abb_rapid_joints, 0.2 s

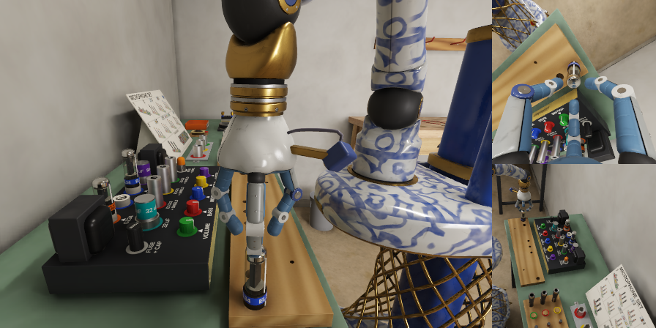R joints -48 27 -9 100 4 54 13, 408 306 136, 0 -1 -100, 91 41 0, 39, tips 0 -28 147, 24 14 146, -23 14 146. Torso joints 555. Base. Camera 435 577 318, -5 -95 -32, -100 5 1
MoveAbsJ [-48.1,26.7,-8.5,99.8,4.4,54.1,13.3], vmax, fine, tool0;
g_MoveTo 39.0;
Set_thumb [0.0,-27.8,146.6];
Set_index [24.0,13.9,146.5];
Set_middle [-23.2,13.6,146.1];
Set_torso [554.6];
Set_base [0.0,0.0,0.0];

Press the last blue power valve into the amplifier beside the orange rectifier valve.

MoveAbsJ [-47.9,26.8,-8.5,99.6,4.5,54.3,13.1], vmax, fine, tool0;
g_MoveTo 39.2;
Set_thumb [0.0,-27.2,146.9];
Set_index [24.1,14.1,146.4];
Set_middle [-22.9,13.3,145.7];
